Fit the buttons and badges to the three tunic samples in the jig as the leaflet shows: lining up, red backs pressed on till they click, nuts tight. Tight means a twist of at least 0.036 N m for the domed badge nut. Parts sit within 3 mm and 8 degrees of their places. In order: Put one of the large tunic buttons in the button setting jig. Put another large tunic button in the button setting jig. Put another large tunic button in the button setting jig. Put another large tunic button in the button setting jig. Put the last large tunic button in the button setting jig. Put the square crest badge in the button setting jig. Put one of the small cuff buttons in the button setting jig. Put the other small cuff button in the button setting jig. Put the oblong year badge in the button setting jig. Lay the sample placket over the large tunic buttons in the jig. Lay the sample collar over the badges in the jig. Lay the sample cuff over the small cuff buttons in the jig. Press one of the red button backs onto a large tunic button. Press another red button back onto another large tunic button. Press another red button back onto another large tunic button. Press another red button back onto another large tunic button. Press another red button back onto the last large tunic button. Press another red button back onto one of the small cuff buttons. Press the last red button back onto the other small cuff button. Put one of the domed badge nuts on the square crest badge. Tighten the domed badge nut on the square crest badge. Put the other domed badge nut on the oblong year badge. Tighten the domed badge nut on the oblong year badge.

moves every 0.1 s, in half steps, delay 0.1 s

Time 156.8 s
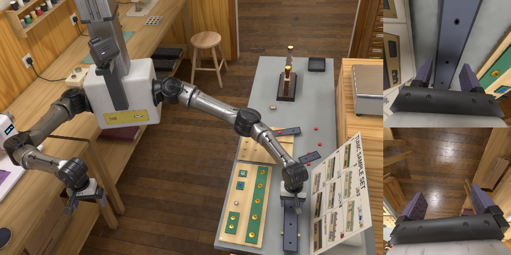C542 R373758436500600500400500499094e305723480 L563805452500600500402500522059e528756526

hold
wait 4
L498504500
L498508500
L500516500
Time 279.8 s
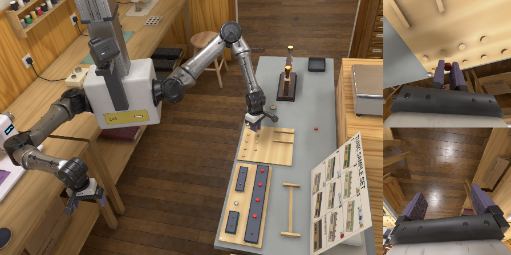C542 R373758436500600500400500499094e305723480 L541800559500600500429500430015e520698618

L481500392e547532435
L482500390e545542433
L482500390e544548430
L482502390e541550426
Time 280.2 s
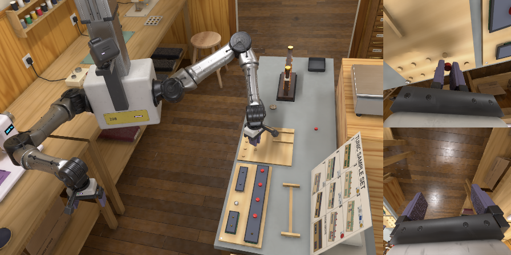C542 R373758436500600500400500499094e305723480 L537799535500600500429500430015e531705604

L482502390e537558427
L484500391
L483498393
L482500390
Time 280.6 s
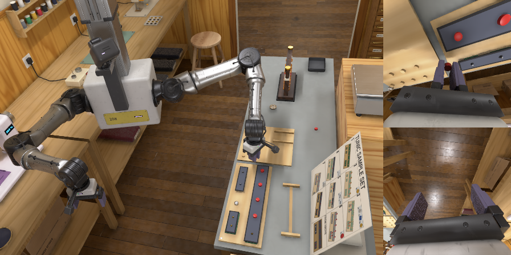C542 R373758436500600500400500499094e305723480 L533800511500600500429500430015e539718587

L482502390
L482500390
L482500390
L482500390
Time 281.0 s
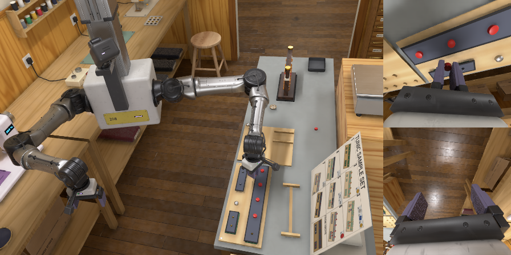C542 R373758436500600500400500499094e305723480 L529799487499600500429500430015e542734568

L482500390
L482500390e472556398
L482502390e464544396
L484500391e457532397
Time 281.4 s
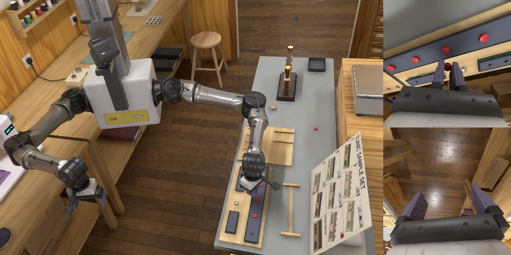C542 R373758436500600500400500499094e305723480 L525799463499600500429500430015e538750546

L484500391e449528397
L483500393
L483502395
L486502408
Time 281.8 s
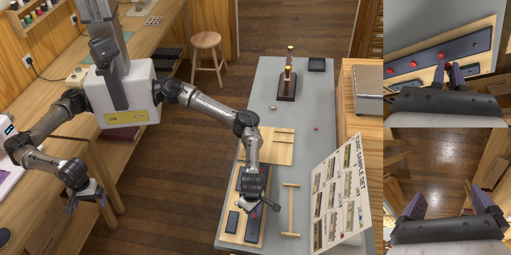C542 R373758436500600500400500499094e305723480 L521800439499600501429500430015e527756523

L489504427
L496508456
L501512480
L503514495
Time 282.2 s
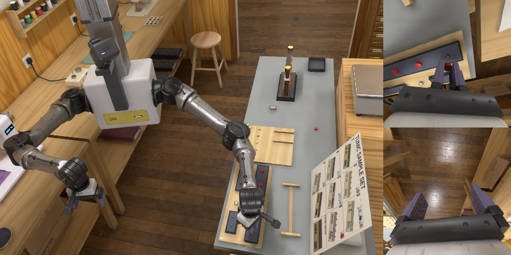C542 R373758436500600500400500499094e305723480 L519801426499600500429500430015e514756508

L502512500
L502508500
L500506500
L500504500
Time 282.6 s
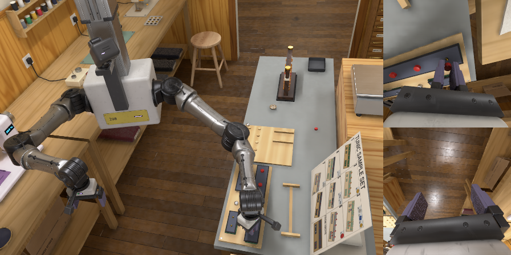C542 R373758436500600500400500499094e305723480 L519803425500600500429500430015e513757507

hold
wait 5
L502502500
L502504500
L501508502
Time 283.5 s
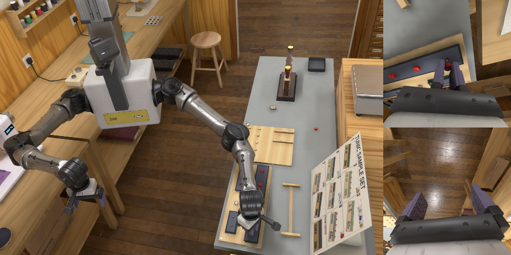C542 R373758436500600500400500499094e305723480 L519803425500600500429500430015e513758507

L500512502
L500514500
L500516498
L498514500
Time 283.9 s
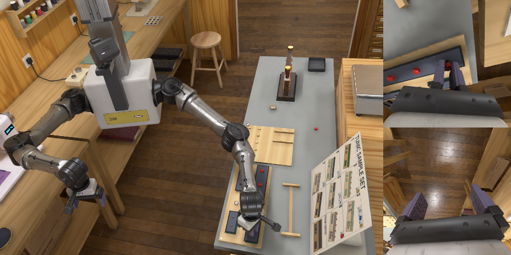C542 R373758436500600500400500499094e305723480 L519806426500600500429500430015e513759507

L498510500
L500506500
hold
hold
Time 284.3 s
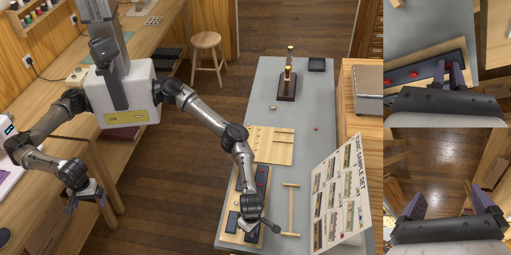C542 R373758436500600500400500499094e305723480 L519808425500600500429500430015e513760507

hold
L500504500
L500508500
L500510500
L500512500
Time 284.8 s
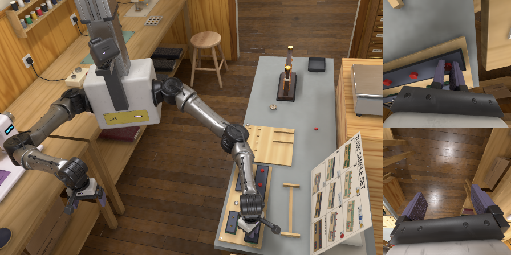C542 R373758436500600500400500499094e305723480 L519809425500600500429500430015e513760507

L500512502
L500512502
hold
hold
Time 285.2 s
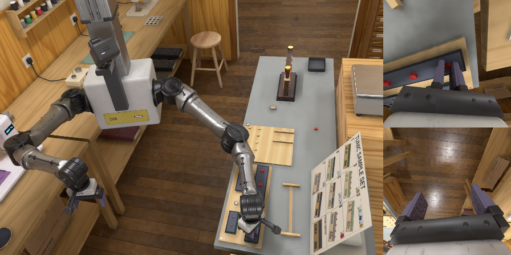C542 R373758436500600500400500499094e305723480 L519809425500600500429500430015e513760507

L500508502
L500504502
L500500502
L500496502
L500494502
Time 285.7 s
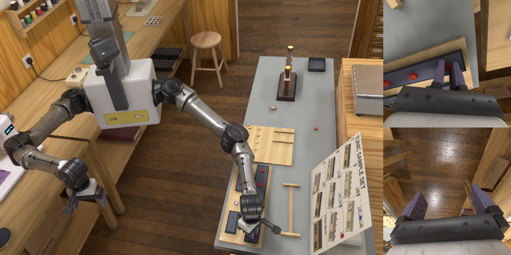C542 R373758436500600500400500499094e305723480 L519809425500600500429500430015e512760507

L500494500
hold
hold
hold
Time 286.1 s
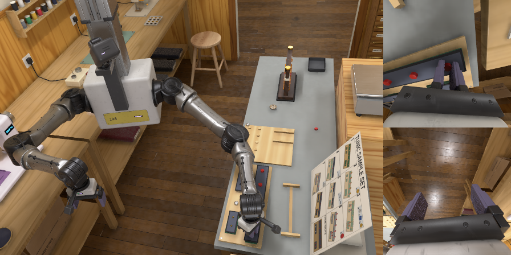C542 R373758436500600500400500499094e305723480 L519808426500600500429500430015e513760507

hold
hold
L500502500
L500506500
hold
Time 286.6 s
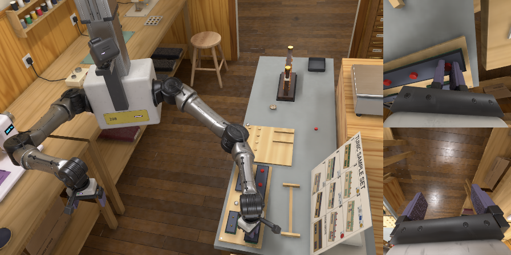C542 R373758436500600500400500499094e305723480 L519809426500600500429500430015e513760507

L500504500500500500510
L500502500500500500506
hold
hold
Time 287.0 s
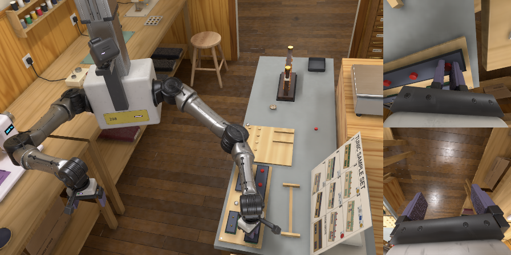C542 R373758436500600500400500499094e305723480 L519809426500600500429500430019e513760507

L500498500
L500486500
L500474500
L503464505
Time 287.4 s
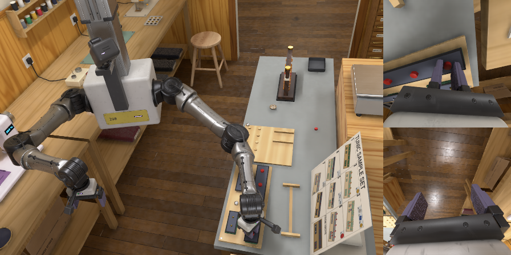C542 R373758436500600500400500499094e305723480 L519807426500600500429500430021e513760507

L509460513
L525474533e534484531
L537490552500500500503
L550500572
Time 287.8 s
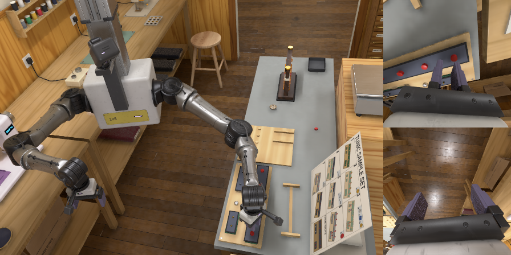C542 R373758436500600500400500499094e305723480 L523801430500600500429500430021e517757511

L558502584
L562500590
L562500590
L562500590
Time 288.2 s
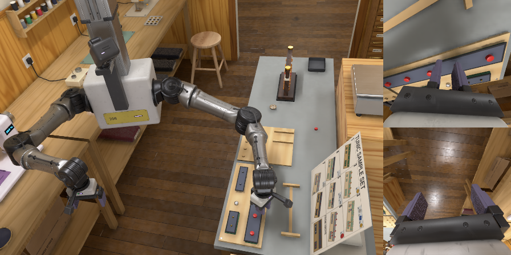C542 R373758436500600500400500499094e305722480 L535801449500600500429500430024e529755528

L562500590
L562502590
L562500590
L562500590
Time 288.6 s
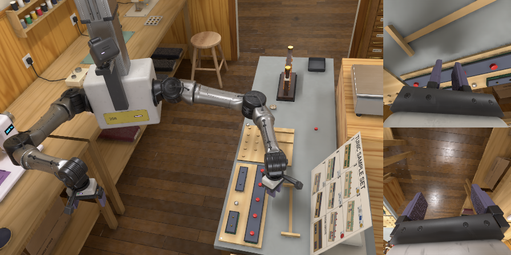C542 R373758436500600500400500499094e305722480 L549801468500600500429500430024e538749547

L565500588
L563500588
L562500590
L562500591
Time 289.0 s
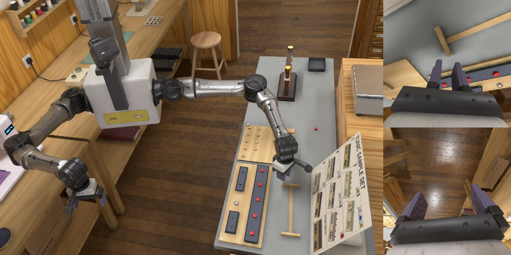C542 R373758436500600500400500499094e305722480 L563801488500600500429500430024e542739563

L562500590e499456553
L562500590e496462550
L562498590
L562498590
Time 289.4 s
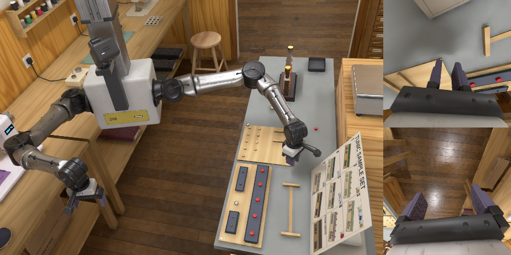C542 R373758436500600500400500499094e305723480 L577801508500600500429500430024e542728575

L563500588
L562500590
L562500590
L562500590
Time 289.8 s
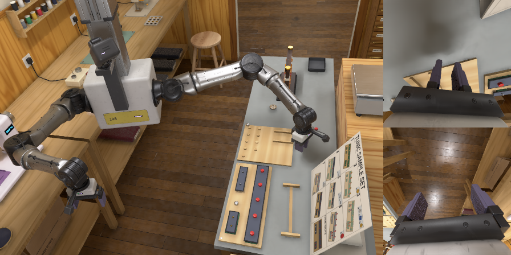C542 R373758436500600500400500499094e305723480 L590801527500600500429500430024e540722582

L562500590
L561500587
L563500588
L561500587
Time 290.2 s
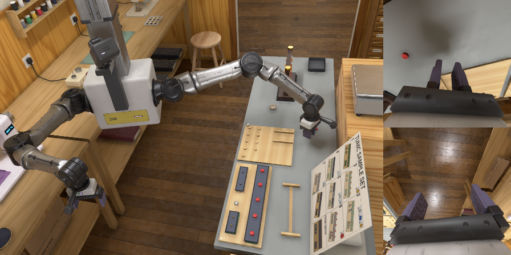C542 R373758436500600500400500499094e305723480 L604801547500600500429499430024e540722585

L559502585
L550504572
L538508557
L522516534
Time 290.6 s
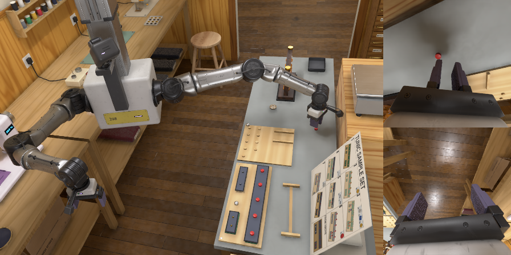C542 R373758436500600500400500499094e305723480 L616802564500600499429499430024e541728584

L511520515
L505520503
L502518500
L500514500
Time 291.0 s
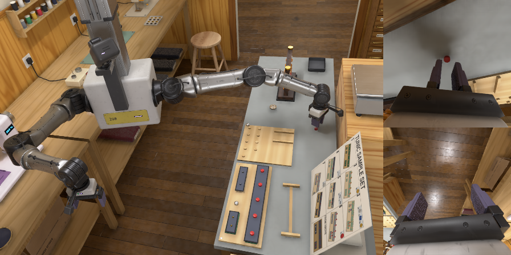C542 R373758436500600500400500499094e305723480 L618806567500600500429500430024e542734580

L500512500
hold
L500502500
hold
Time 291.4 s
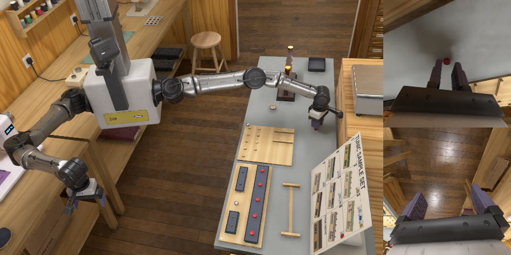C542 R373758436500600500400500499094e305723480 L618808567500600500429500430024e542735579

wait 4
L500504500
L500508502
L500516500
L500524500
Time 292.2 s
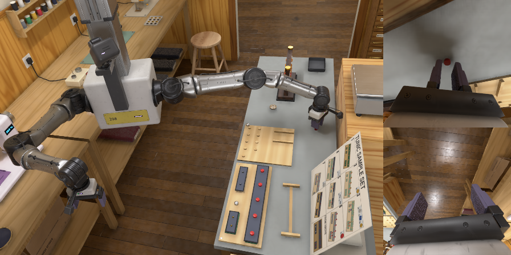C542 R373758436500600500400500499094e305723480 L618808567500600500429500430024e542735578

L499524498
L500520500
L502514500
hold
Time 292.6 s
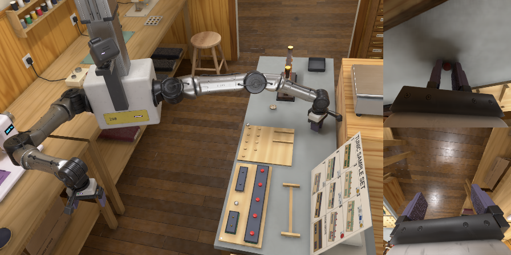C542 R373758436500600500400500499094e305723480 L618813567500600500429500430024e542739575

hold
hold
L500502500500500500485
hold
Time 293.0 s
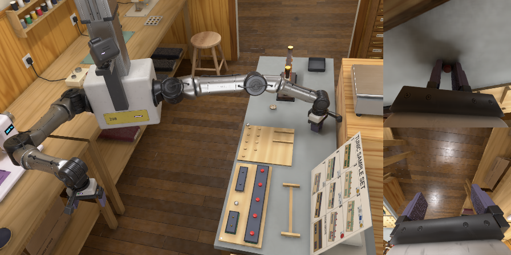C542 R373758436500600500400500499094e305723480 L618814567500600500429500430024e542740575

hold
hold
hold
hold
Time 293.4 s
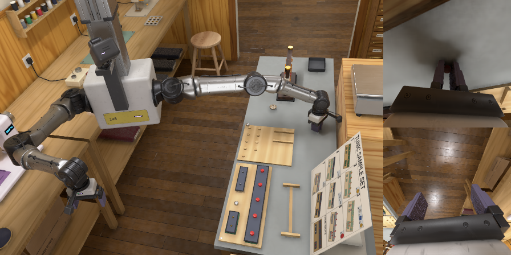C542 R373758436500600500400500499094e305723480 L618814567500600500429500430015e542740574

L498494500
L498482500500500500494
L500462502
L501438502
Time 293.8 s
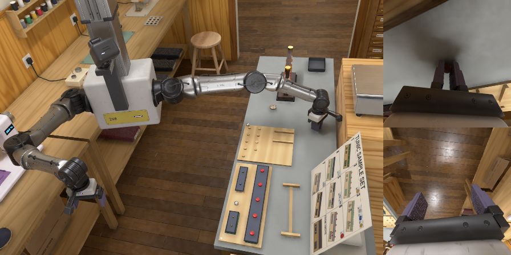C542 R373758436500600500400500499094e305723480 L618812567500600500429500430015e542738576

L497434497
L487456485
L469480468
L451494449
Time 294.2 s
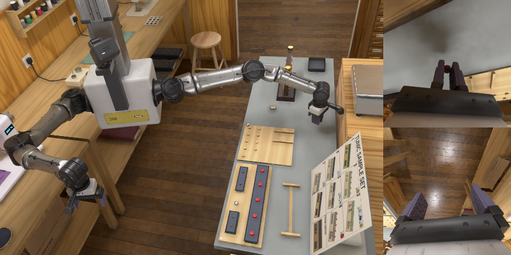C542 R373758436500600500400500499094e305723480 L616800565500600500429500430015e541729583

L438498433
L430500423
L425500420
L423500419
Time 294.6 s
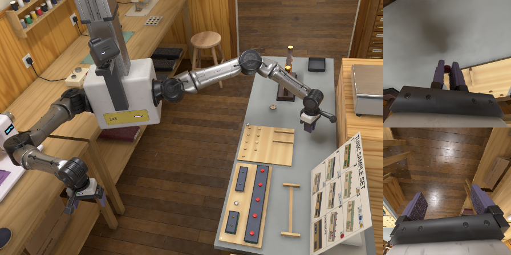C542 R373758436500600500400500499094e305723480 L602800550501600500429501430015e539720589

L423500419
L424502417
L425500420
L425500420
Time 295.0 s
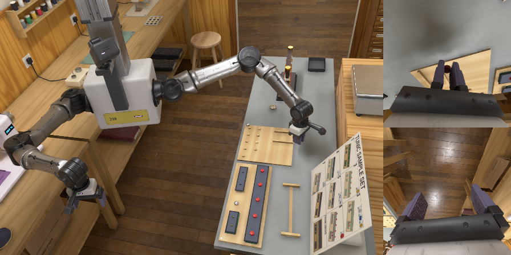C542 R373758436500600500400500499094e305723480 L586800532500600500429500430015e538716588

L425500420
L424502417
L425500420
L425500420
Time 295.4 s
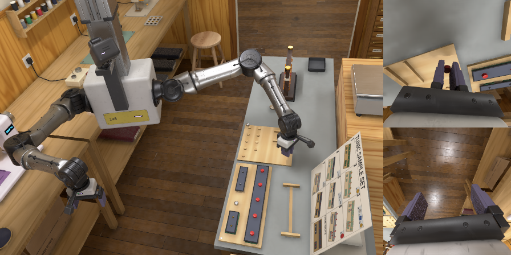C542 R373758436500600500400500499094e305723480 L569800515500600500429500430015e539718583

L425500420
L424502417
L424500417
L425500420
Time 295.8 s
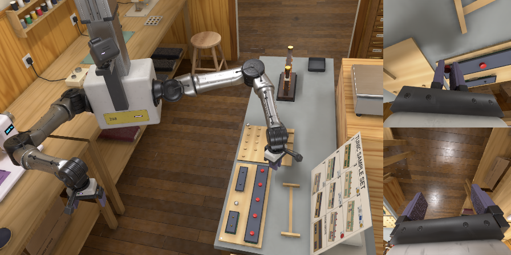C542 R373758436500600500400500499094e305723480 L552800497500600500429500430015e541726575

L425500420
L425500420
L426500418
L426502418e483560420
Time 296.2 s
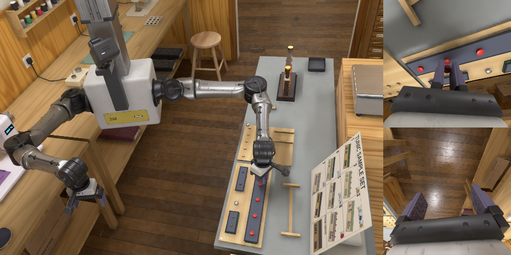C542 R373758436500600500400500499094e305723480 L536799479500600500429500430015e541740562

L425502420
L425498420
L425500420
L425500420
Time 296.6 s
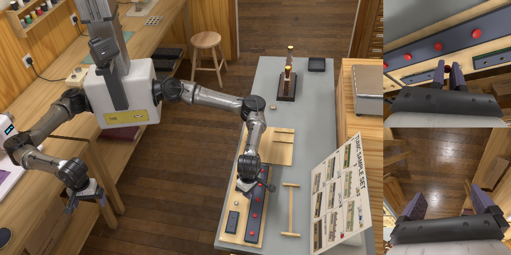C542 R373758436500600500400500499094e305722480 L520799461500600500429500430015e537753544

L431502427
L443504439
L461506457
L479510478
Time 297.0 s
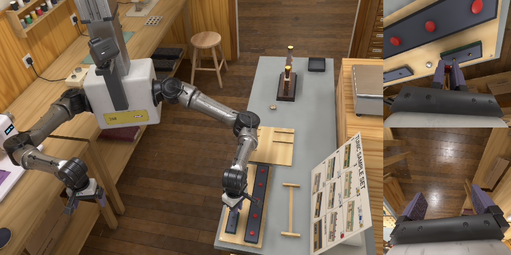C542 R373758436500600500400500499094e305723480 L506800446500600500429500430015e527760527

L492512492
L499512498
L500508500
L500506500
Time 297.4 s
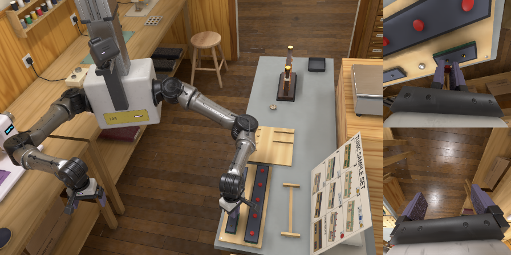C542 R373758436500600500400500499094e305723480 L504802445500600500429500430015e525762523

L500506500
hold
hold
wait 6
L498504500
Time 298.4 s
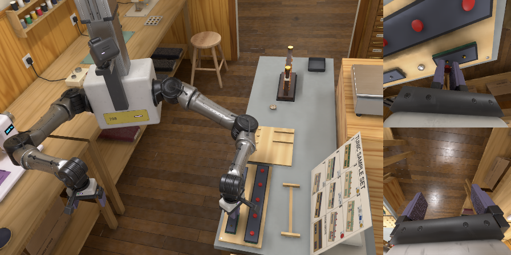C542 R373758436500600500400500499094e305723480 L504803445500600500429500430015e525762524

L498508500
L500514500
L500516500
L500516500
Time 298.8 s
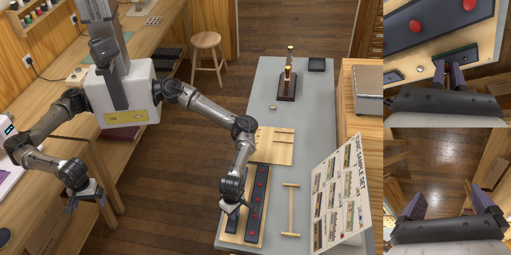C542 R373758436500600500400500499094e305723480 L504805445500600500429500430015e525763524

L500514500
L500510500
L500506500
hold
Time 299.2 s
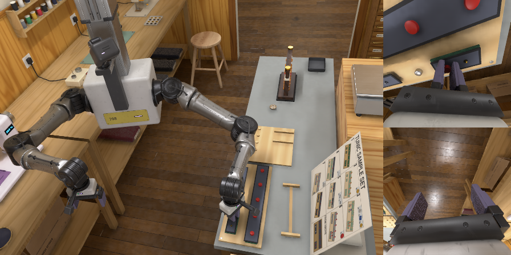C542 R373758436500600500400500499094e305723480 L504808445500600500429500430015e524764524

L500502500
hold
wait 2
L500504500
L500508500
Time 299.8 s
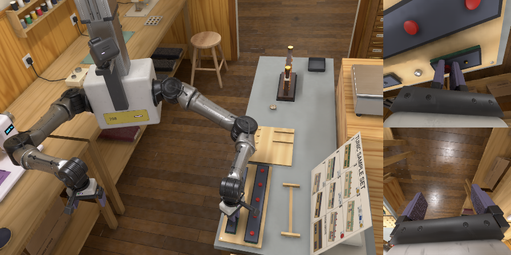C542 R373758436500600500400500499094e305723480 L504808445500600500429500430015e524764524

L500510500
L500512500
hold
L500512502
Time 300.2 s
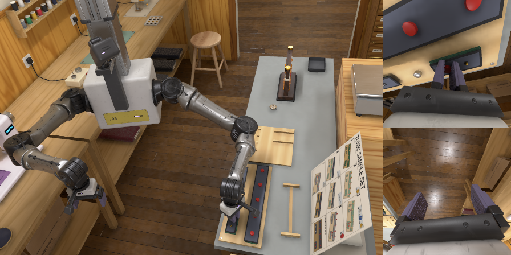C542 R373758436500600500400500499094e305722480 L504809444500600500429500430015e524765524

hold
hold
L500506502
L500502502
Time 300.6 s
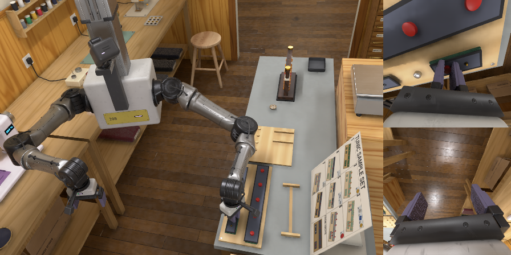C542 R373758436500600500400500499094e305723480 L504810444500600500429500430015e524765524

L500498502
L500494502
L500492500
hold
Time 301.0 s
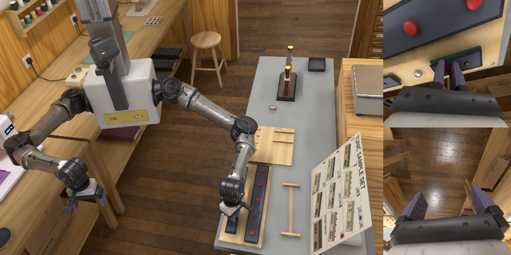C542 R373758436500600500400500499094e305723480 L504809445500600500429500430015e524765524

hold
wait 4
L500502500
L500504500
L500504500
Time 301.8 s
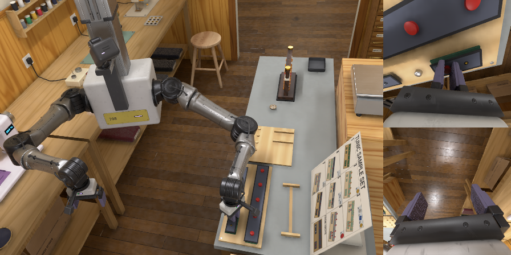C542 R373758436500600500400500499094e305723480 L504809444500600500429500430015e524764524

L500504500500500500510
L500502500500500500506
hold
hold
